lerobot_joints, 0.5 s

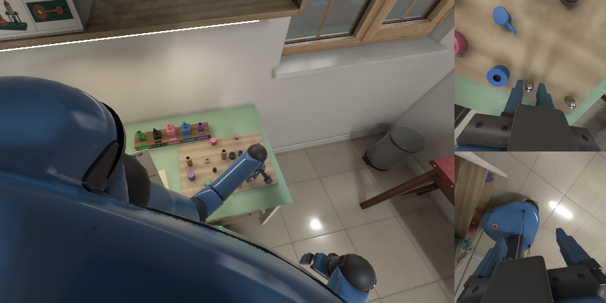R joints 7 -33 136 0 -103 -2, 230 -235 131, 0 0 -100, -8 -100 0, 94. L joints -14 5 86 0 -92 71, 456 118 38, -1 0 -100, 84 -55 -1, 28. Torso joints 731. Base. Head 30 59. Camera 89 34 891, 44 26 -86, 50 -87 0
{"right_j1.pos": 7.3, "right_j2.pos": -33.1, "right_j3.pos": 135.7, "right_j4.pos": -0.2, "right_j5.pos": -102.7, "right_j6.pos": -2.4, "right_grip.pos": 100, "left_j1.pos": -14.5, "left_j2.pos": 5.5, "left_j3.pos": 86.4, "left_j4.pos": 0.2, "left_j5.pos": -92.2, "left_j6.pos": 71.2, "left_grip.pos": 30, "t1.pos": 731.4, "forward.pos": 0.0, "left.pos": 0.0, "turn_left.pos": 0.0, "pan.pos": 30.1, "tilt.pos": 59.4}

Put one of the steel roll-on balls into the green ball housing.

{"right_j1.pos": 7.2, "right_j2.pos": -33.0, "right_j3.pos": 135.7, "right_j4.pos": -0.2, "right_j5.pos": -102.7, "right_j6.pos": -2.4, "right_grip.pos": 100, "left_j1.pos": -14.4, "left_j2.pos": 5.3, "left_j3.pos": 85.9, "left_j4.pos": 0.2, "left_j5.pos": -91.5, "left_j6.pos": 71.2, "left_grip.pos": 13, "t1.pos": 731.4, "forward.pos": 0.0, "left.pos": 0.0, "turn_left.pos": 0.0, "pan.pos": 30.0, "tilt.pos": 59.4}
